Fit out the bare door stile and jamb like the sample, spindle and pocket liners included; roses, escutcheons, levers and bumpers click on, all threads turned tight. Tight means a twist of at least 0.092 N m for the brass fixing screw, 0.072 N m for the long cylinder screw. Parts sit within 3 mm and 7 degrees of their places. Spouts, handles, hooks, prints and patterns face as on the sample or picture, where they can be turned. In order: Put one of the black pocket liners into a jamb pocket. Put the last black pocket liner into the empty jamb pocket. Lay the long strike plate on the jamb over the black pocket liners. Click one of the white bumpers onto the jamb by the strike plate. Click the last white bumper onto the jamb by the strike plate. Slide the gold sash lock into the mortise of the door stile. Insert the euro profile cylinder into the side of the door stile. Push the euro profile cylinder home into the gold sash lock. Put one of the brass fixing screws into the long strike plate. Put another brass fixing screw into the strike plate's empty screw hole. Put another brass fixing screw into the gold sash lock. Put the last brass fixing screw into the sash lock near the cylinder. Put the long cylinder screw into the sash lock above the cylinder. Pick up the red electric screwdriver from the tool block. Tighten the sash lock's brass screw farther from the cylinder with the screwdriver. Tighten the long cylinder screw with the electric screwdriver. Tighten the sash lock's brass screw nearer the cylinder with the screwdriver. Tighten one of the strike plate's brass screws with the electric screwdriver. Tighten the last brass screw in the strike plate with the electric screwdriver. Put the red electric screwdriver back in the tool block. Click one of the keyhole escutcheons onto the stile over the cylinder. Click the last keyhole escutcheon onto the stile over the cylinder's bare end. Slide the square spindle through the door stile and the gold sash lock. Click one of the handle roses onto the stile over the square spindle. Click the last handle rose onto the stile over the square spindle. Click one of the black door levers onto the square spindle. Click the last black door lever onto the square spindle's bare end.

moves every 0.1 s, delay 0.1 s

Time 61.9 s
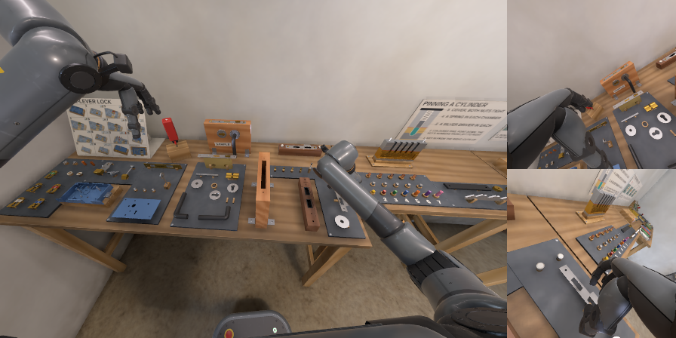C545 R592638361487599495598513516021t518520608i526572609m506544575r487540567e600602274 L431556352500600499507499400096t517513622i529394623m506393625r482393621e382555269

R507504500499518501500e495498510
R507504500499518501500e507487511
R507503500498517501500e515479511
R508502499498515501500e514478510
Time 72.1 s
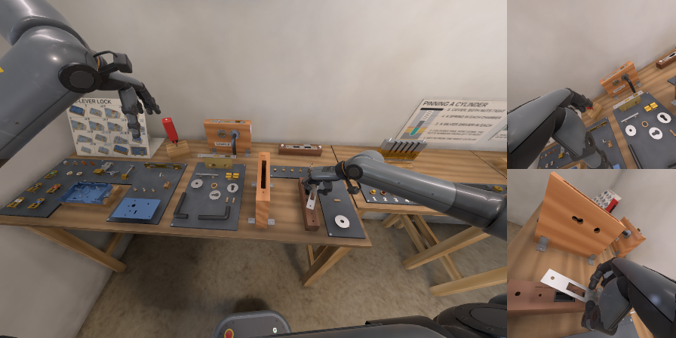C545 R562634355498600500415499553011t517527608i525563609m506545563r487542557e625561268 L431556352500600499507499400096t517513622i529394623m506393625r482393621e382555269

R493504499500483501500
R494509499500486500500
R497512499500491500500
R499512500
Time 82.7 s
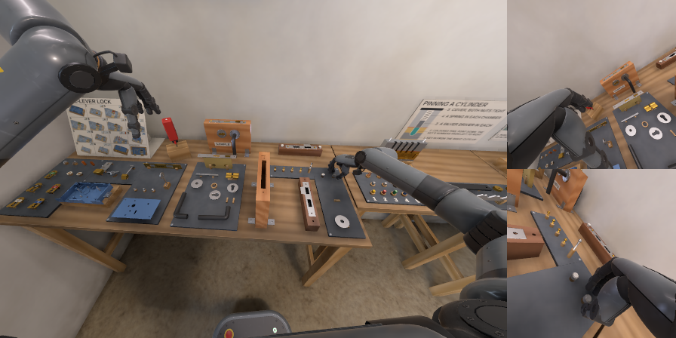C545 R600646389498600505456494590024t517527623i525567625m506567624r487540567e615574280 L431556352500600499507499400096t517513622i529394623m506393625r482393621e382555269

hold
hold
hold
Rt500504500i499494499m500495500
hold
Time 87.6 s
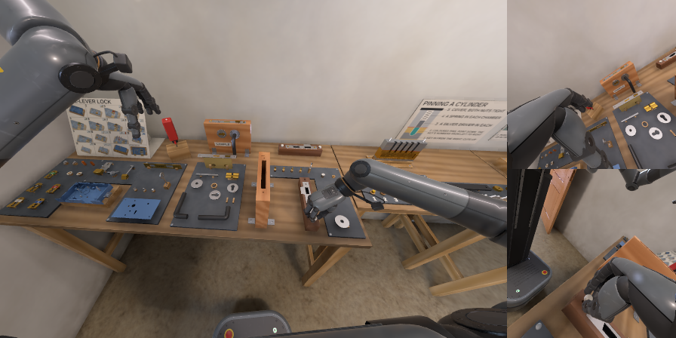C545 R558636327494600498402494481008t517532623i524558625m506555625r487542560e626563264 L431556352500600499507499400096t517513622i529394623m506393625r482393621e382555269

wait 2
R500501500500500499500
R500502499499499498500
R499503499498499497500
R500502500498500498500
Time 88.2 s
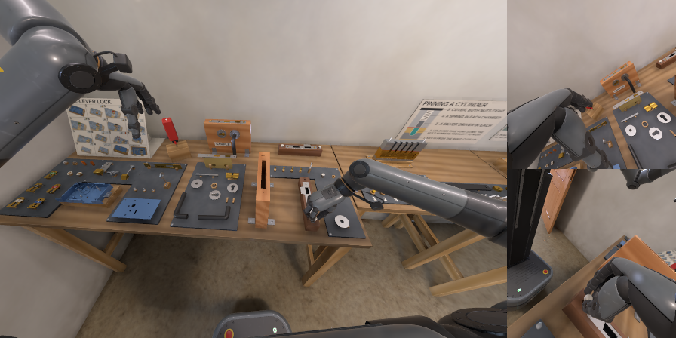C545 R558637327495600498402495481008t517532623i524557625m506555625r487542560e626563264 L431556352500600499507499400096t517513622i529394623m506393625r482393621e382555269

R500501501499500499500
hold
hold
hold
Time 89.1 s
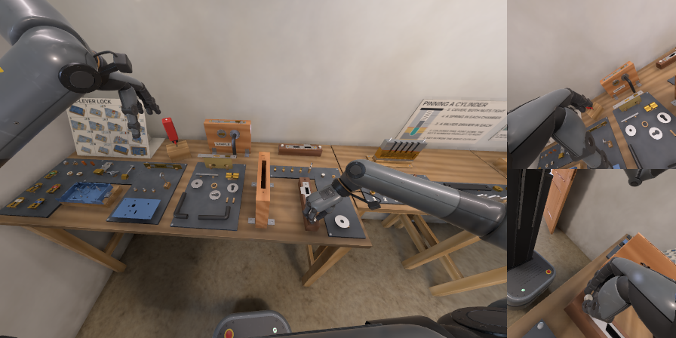C545 R558638327498600496402497480008t517532623i524557625m506555625r487542560e625565265 L431556352500600499507499400096t517513622i529394623m506393625r482393621e382555269

R500501500
R500501500
R500502500
R500502500
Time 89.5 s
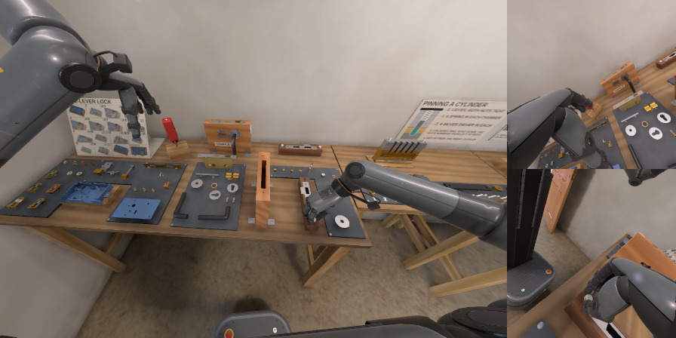C545 R558639327498600496402497480008t517532623i524557625m506555625r487542560e625565265 L431556352500600499507499400096t517513622i529394623m506393625r482393621e382555269

R500502500
R500502500
hold
hold
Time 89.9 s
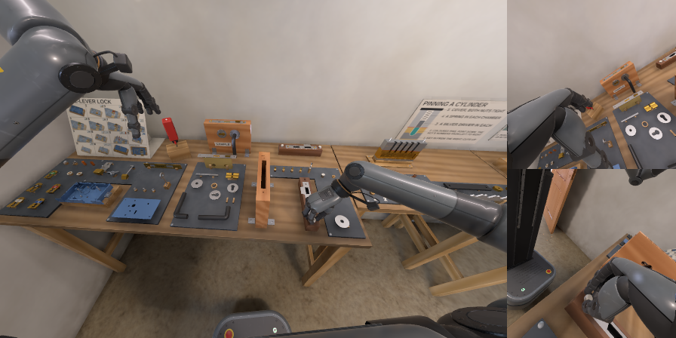C545 R558640327498600496402497480008t517532623i524558625m506555625r487542560e625566266 L431556352500600499507499400096t517513622i529394623m506393625r482393621e382555269

Rt500503500i500498500
Rt501500500i500499500m500499500
Rt500499500i500501500m500501500
R500501500499500500500t500498500i500502500m500502500
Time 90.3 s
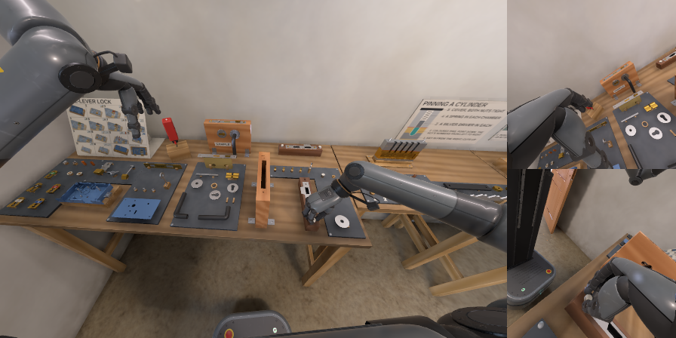C545 R558639327498600496402497480008t517532624i524558626m506555625r487542560e625566266 L431556352500600499507499400096t517513622i529394623m506393625r482393621e382555269

Rt500497500m500503500
Ri500502500
hold
hold
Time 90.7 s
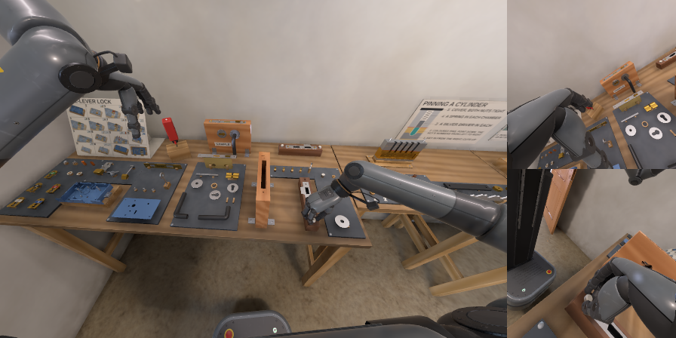C545 R558640327498600495402497480012t517530623i525560625m506558625r487542560e625566266 L431556352500600499507499400096t517513622i529394623m506393625r482393621e382555269

R500497499501500499500t500497500
R499492499503500498500
R498490499504501498500t500500501i500502499m500504500r500499502
R498492499t500503500i500501499r500499504
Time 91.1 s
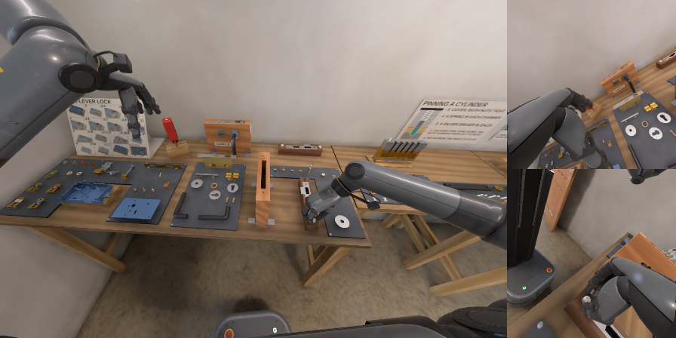C545 R557638327500600497402499480015t517528623i525561625m506558625r487542560e625564265 L431556352500600499507499400096t517513622i529394623m506393625r482393621e382555269

R499495499501500500500t500504500m500503500r500499505
Rr500499504
hold
R500500500t500502500i500498500m500497500r500500502
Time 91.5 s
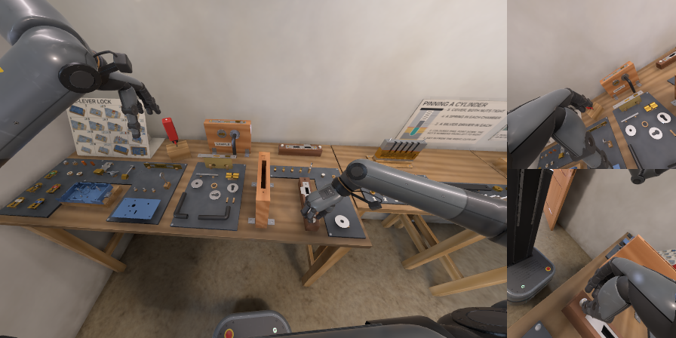C545 R557636326500600499402500481014t517531623i525562624m506562625r487540565e626562264 L431556352500600499507499400096t517513622i529394623m506393625r482393621e382555269

Rt500504500i500496500m500495500r500500501
Rt500504500i500496500m500495500
Rt500504500i500495500m500494500
Rt500504500i500495500m500494500
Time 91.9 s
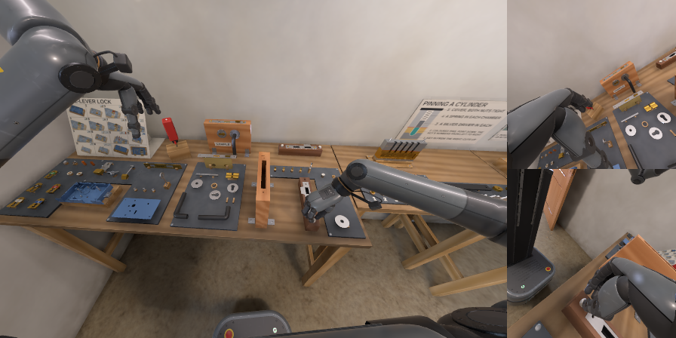C545 R557636326500600499402500481006t517535623i525558625m506557625r487540567e626562264 L431556352500600499507499400096t517513622i529394623m506393625r482393621e382555269

Rt500504500i500495500
Rt500504500i500495500
Rt500504500
Rt500502499i500498499m500498499
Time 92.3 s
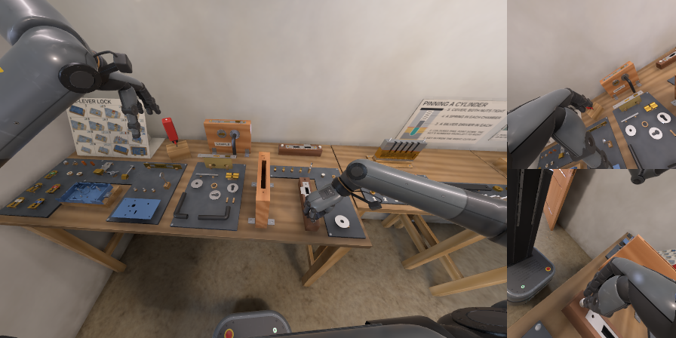C545 R557636326500600499402500481000t517539624i524553625m506552625r487540567e626562264 L431556352500600499507499400096t517513622i529394623m506393625r482393621e382555269

Rt501508497i500495498m500496498r500500498
Rt502515494i499492497m500493496r500500497
Rt501508497i500495498m500497498r500500497
R500502500t501502500i500498500m500499500r500500497
R500504500i500498499r500500497
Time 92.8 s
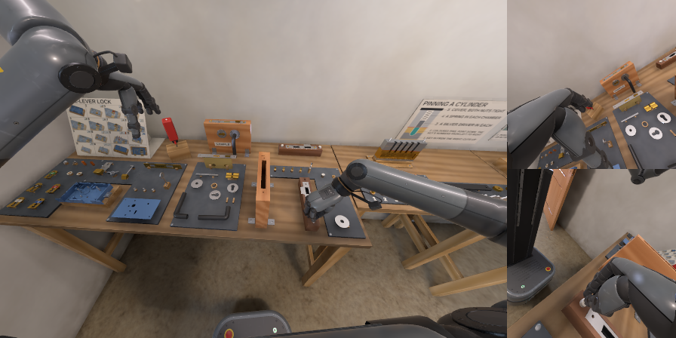C545 R557636326500600499402500481000t517542623i524552625m506549624r487540564e626562264 L431556352500600499507499400096t517513622i529394623m506393625r482393621e382555269

R500506500
R500506500m500499499r500501498
R500506499m500498499r500501499
R500508499t501506498i500496499m500497499r500501500
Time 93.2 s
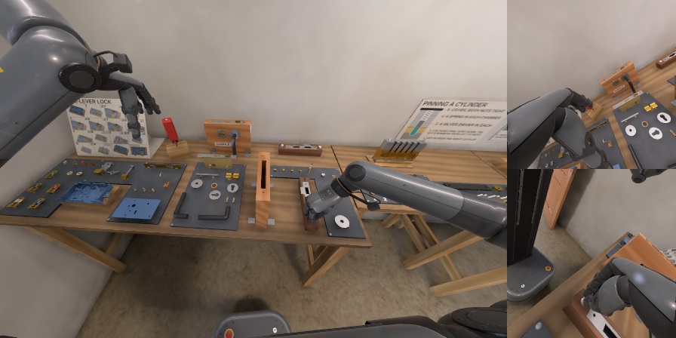C545 R557637327500600500402500481000t517540624i524552624m506549624r487541561e625564265 L431556352500600499507499400096t517513622i529394623m506393625r482393621e382555269

R499510499r500500501
R499511499
hold
R499510499499500500500i500497499r500500501
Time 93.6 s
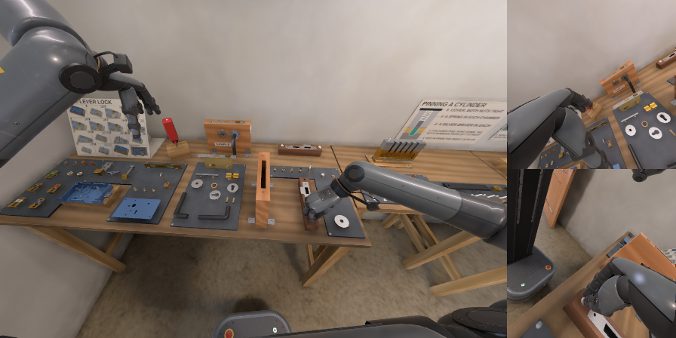C545 R557638328501600500402501481000t517540623i524551625m506548624r487541561e625564266 L431556353500600499507499400096t517513622i529394623m506393625r482393621e382555270

hold
hold
R500503499t500505498i500498499m500499499
R500497498t500501499i500502500m500504500r500499502e501493500
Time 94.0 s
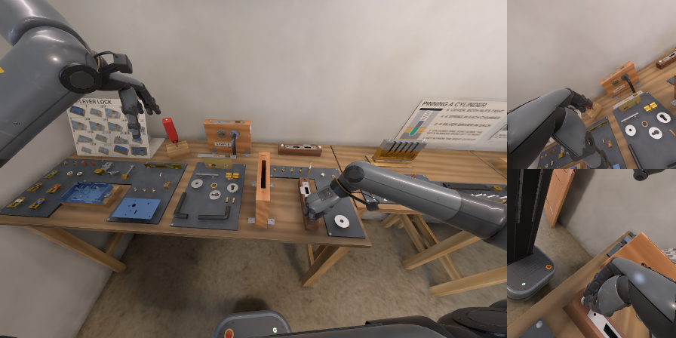C545 R557638327502600500402502481000t517540623i524551625m506549624r487541562e625564265 L431556352500600499507499400096t517513622i529394623m506393625r482393621e382555270

R499492499t500495500i501507500m500510500r500499504
R499487499t500492501i501509500m500512501r500499504
R500484499
R501482499
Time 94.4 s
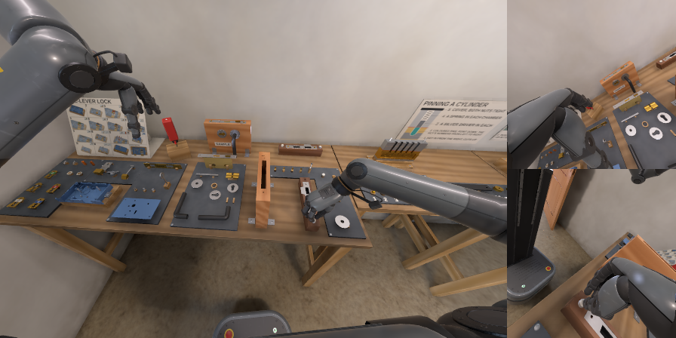C545 R557635326501600500402501481004t517537623i524557625m506557624r487540566e626561264 L431556352500600499507499400096t517513622i529394623m506393625r482393621e382555269

R500485500m500501500
R500490500
R500495500
R500498500
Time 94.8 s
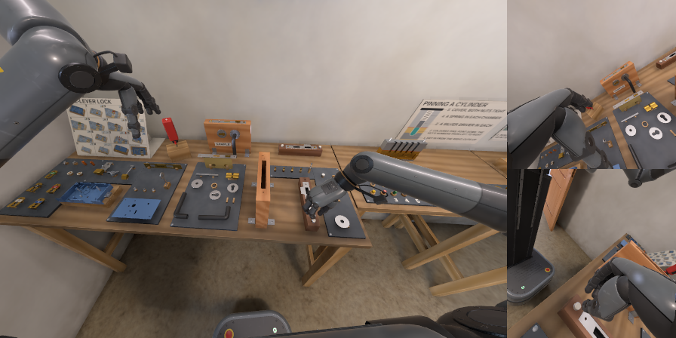C545 R557629326501600500402501481012t517533624i525561625m506561625r487540566e626558264 L431556352500600499507499400096t517513622i529394623m506393625r482393621e382555269

R500499500
hold
hold
R502500505500503500500t500498500i500502500m500502500
R505501510500506501500t500494500i501506500m500506500
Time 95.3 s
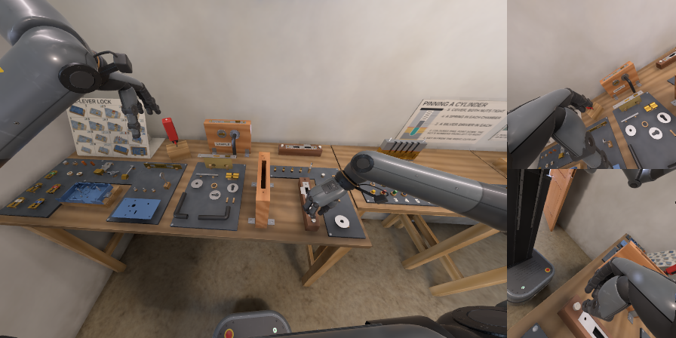C545 R557628326501600499402501481012t517532624i525561625m506561625r487540566e626557264 L431556352500600499507499400096t517513622i529394623m506393625r482393621e382555269

R508502517500510501500
R511503523501514501500
R514504528501517500500
R515504531501518500500
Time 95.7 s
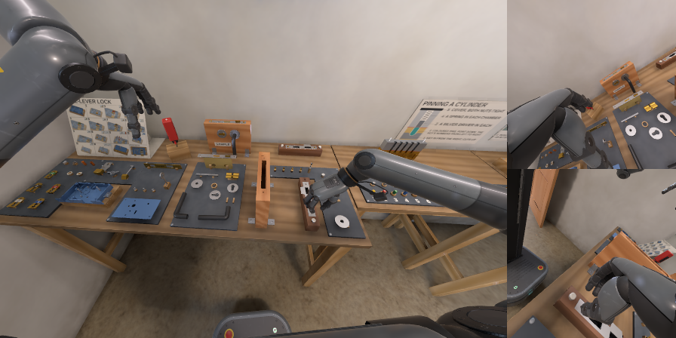C545 R560629333500600500400500495023t517527624i525566625m506567625r487540566e626558264 L431556352500600499507499400096t517513622i529394623m506393625r482393621e382555269

R515504532501519501500
R515504531501519501500
R516504531501519501500
R516504531501519501500
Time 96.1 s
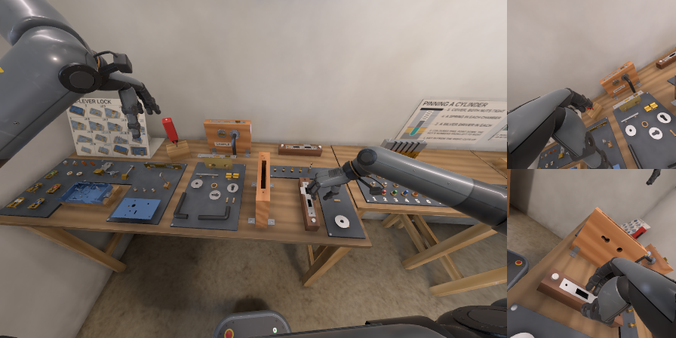C545 R567631347499600501403499522024t517527624i525567625m506567625r487540566e625561266 L431556352500600499507499400096t517513622i529394623m506393625r482393621e382555269

R515504531501519501500
R515503532501519500500
R515504532501519500500e496503509
R515504531501519501500
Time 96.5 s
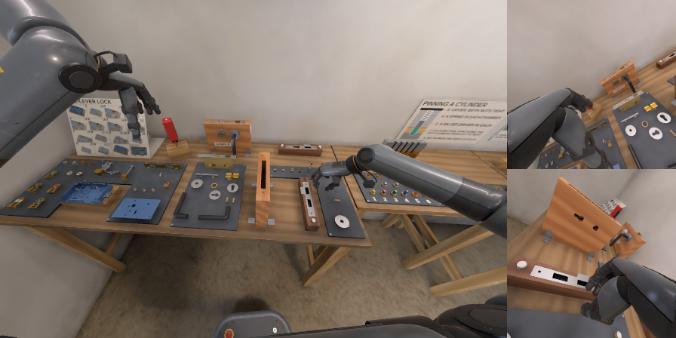C545 R573632360498600502413497549024t517527624i525567625m506567625r487540566e624564269 L431556352500600499507499400096t517513622i529394623m506393625r482393621e382555269

R515504531501519501500
R515504531501519501500
R515503531501519500500
R515504530501518500500
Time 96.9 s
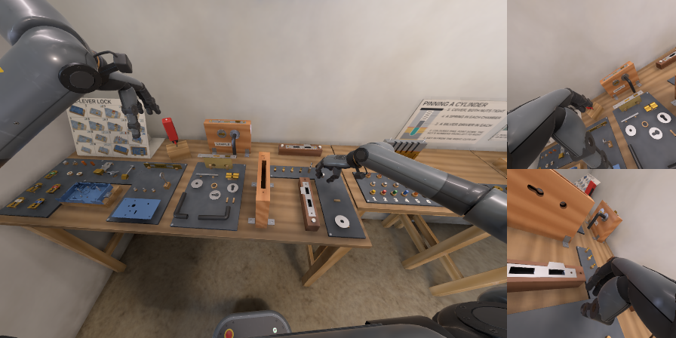C545 R580634374497600503430496571024t517527624i525567625m506567625r487540566e621567273 L431556352500600499507499400096t517513622i529394623m506393625r482393621e382555269

R513503529501517500500
R511503524501515500500
R508502517501511500500
R506501510501506500500
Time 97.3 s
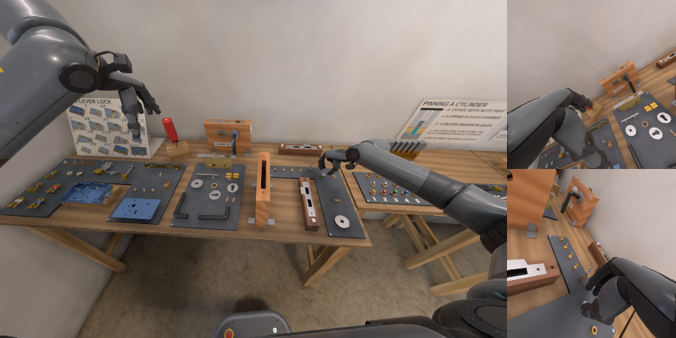C545 R585635385498600504448495585024t517527624i525567625m506567625r487540566e618570279 L431556352500600499507499400096t517513622i529394623m506393625r482393621e382555269

R503501505500503500500
R501500503500502500500
hold
hold
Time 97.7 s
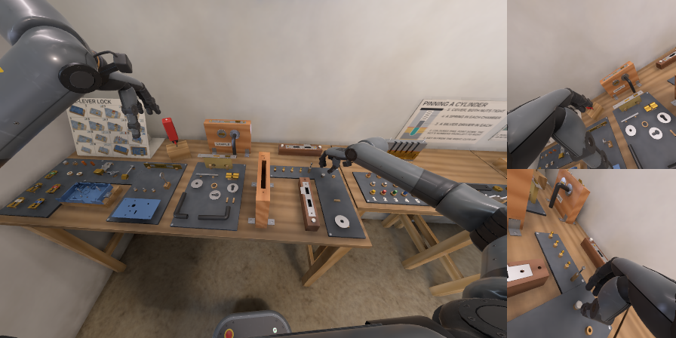C545 R587636389497600505456495590024t517527624i525567625m506567625r487540566e616572280 L431556352500600499507499400096t517513622i529394623m506393625r482393621e382555269

hold
R501500500
hold
hold
hold
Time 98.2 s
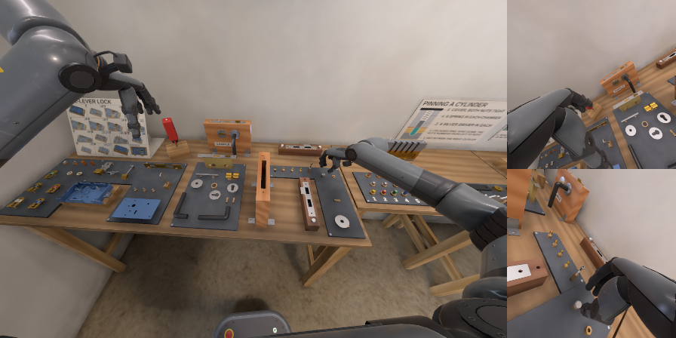C545 R587636389498600505456495590024t517527624i525567625m506567625r487540566e616572280 L431556352500600499507499400096t517513622i529394623m506393625r482393621e382555269

R500506500
R500514500
R500520499
R500522500
R501518500
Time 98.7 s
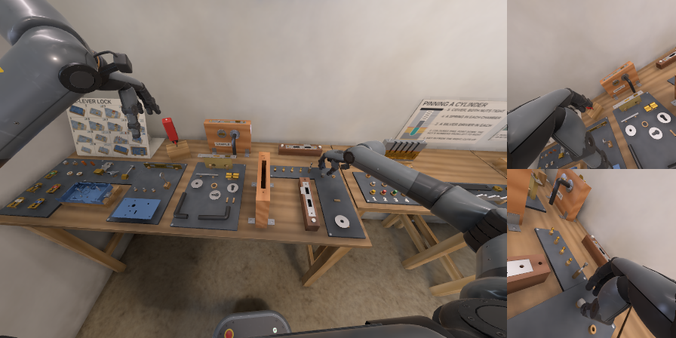C545 R587641389498600505456495590024t517527624i525567625m506567625r487540566e615574281 L431556352500600499507499400096t517513622i529394623m506393625r482393621e382555269

R500512500
R500506500
R500503500
R500501500
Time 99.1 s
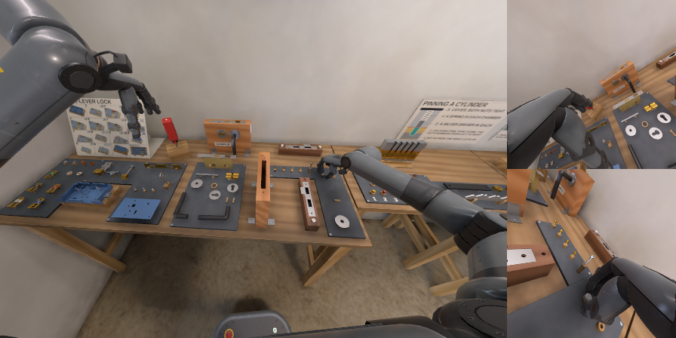C545 R588647390498600505456495590024t517527624i525567625m506567625r487540566e614577282 L431556352500600499507499400096t517513622i529394623m506393625r482393621e382555269

R500501500
Rt500505500i500497500m500497500
Rt500507500i500495500m500495500
Rm500495500
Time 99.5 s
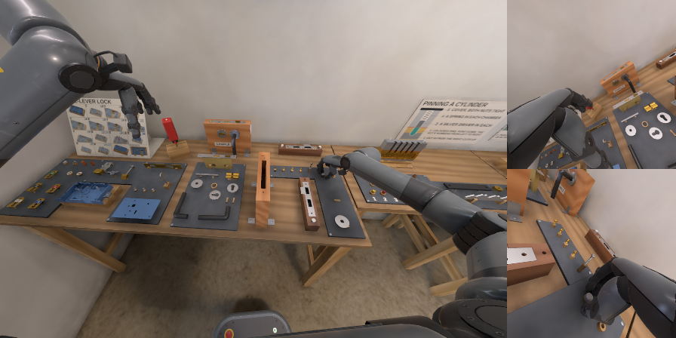C545 R588647390498600505456495590023t517527624i525566625m506566625r487540566e613577282 L431556352500600499507499400096t517513622i529394623m506393625r482393621e382555269

Rt500506500i500495500m500494500
Rt500505500i500495500m500494500
Rt500501500i500495500m500494500
Ri500500499m500494500
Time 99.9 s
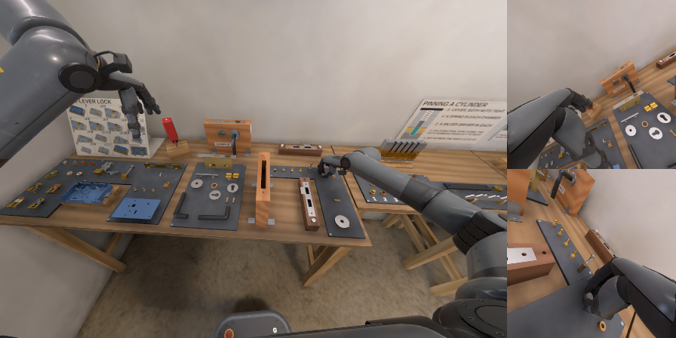C545 R588647390498600505456495590010t516534624i525561625m506559625r487540566e614577282 L431556352500600499507499400096t517513622i529394623m506393625r482393621e382555269

Ri500500499m500494499
Rt501506498i500497499m500499499
Rt501510497i499494499m500499498r500501498
Rt501508498i500495499r500500497
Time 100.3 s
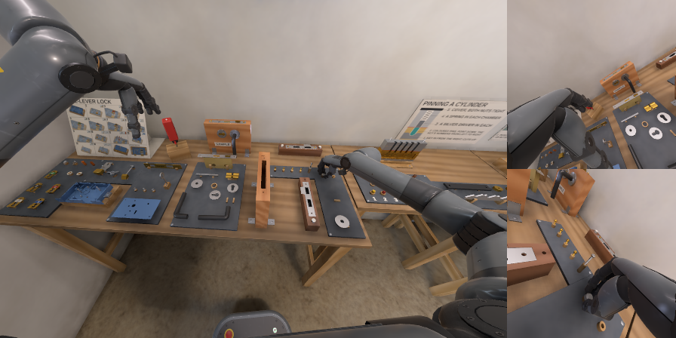C545 R588647390498600505456495590008t517533624i525561624m506554625r487540566e614577282 L431556352500600499507499400096t517513622i529394623m506393625r482393621e382555269

Rt500506499m500498499
Rr500500497
Rr500500497
hold
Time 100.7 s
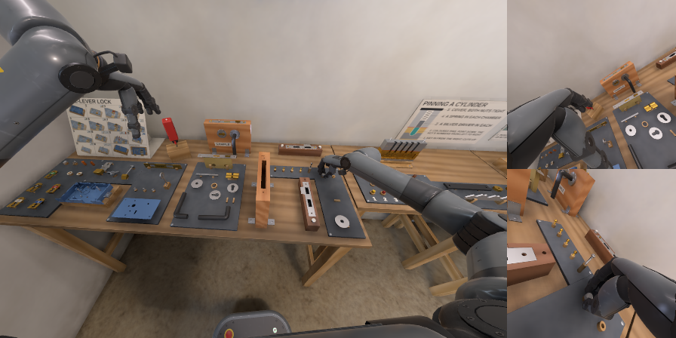C545 R588647390498600505456495590007t516535624i525560625m506555624r487540564e614577282 L431556352500600499507499400096t517513622i529394623m506393625r482393621e382555269

R500498500t501507498i500495499r500501498
R500493500
R499486500r500501499
R496478498500499500500
